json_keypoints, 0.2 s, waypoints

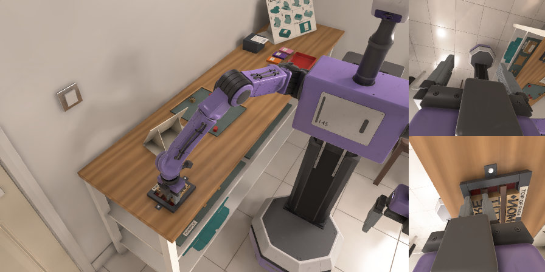R 545 -435 38, 0 0 -100, -2 -100 0, 24. L 574 191 469, 0 0 -100, 0 -100 0, 94. Base. Camera 1018 36 1033, -58 -40 -71, -57 82 0
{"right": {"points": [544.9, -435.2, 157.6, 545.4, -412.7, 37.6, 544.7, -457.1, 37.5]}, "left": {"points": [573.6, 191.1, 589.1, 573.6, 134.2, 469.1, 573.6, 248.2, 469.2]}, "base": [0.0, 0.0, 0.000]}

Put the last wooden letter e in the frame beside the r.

{"right": {"points": [542.7, -434.7, 155.7, 543.2, -415.3, 35.7, 542.6, -453.8, 35.6]}, "left": {"points": [573.2, 191.3, 589.2, 573.2, 134.3, 469.2, 573.3, 248.3, 469.3]}}
